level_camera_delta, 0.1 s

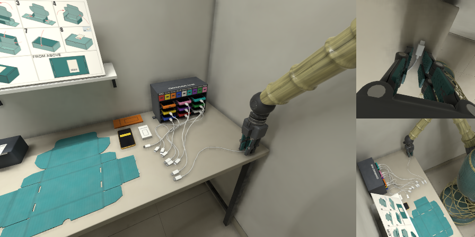R 313 511 513, 0 100 0, 41 0 -91, 22. Base. Camera 531, 0 56 83, 100 0 0

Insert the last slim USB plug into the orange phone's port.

R500500500500499500478 B500500500
